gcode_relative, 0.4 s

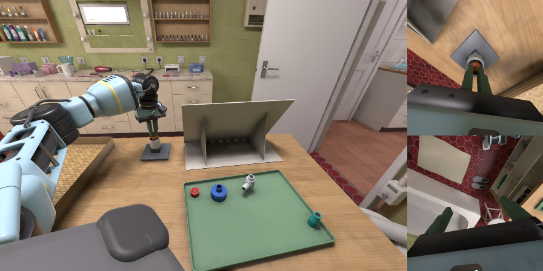R 355 -336 254, 0 0 -100, 0 100 0, 110. L 436 662 109, -2 2 -100, -99 10 2, 11. Base. Head 48 32. Camera 186 67 477, 57 63 -53, 74 -67 0

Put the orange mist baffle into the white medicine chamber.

T2 G91 G1 X-0.2 Y0.0 Z-9.0 A0.0 B0.0 C0.0 S0.0
